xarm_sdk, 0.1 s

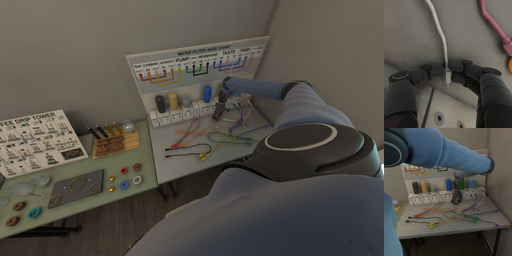R 665 -712 1, 3 1 -100, -28 96 0, 9, tips 0 -18 157, 15 9 158, -15 17 159. Base. Head -34 52. Camera 117 -53 904, 51 -35 -79, -57 -82 0
arm.set_servo_cartesian([665.0, -712.0, 0.8, 179.9, 1.6, -163.9])
arm.set_gripper_position(48)
arm.move_thumb(0.0, -18.3, 157.1)
arm.move_index(15.2, 8.6, 158.3)
arm.move_middle(-15.2, 16.9, 159.1)
base.move(0.0, 0.0, 0.0)
head.move(-34.4, 51.6)

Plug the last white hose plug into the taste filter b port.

arm.set_servo_cartesian([664.2, -712.4, 4.4, 179.8, 1.5, -164.1])
arm.set_gripper_position(0)
arm.move_thumb(0.0, -5.8, 150.0)
arm.move_index(15.2, -0.6, 153.3)
arm.move_middle(-15.2, 6.7, 153.8)
base.move(0.1, 0.0, 0.0)
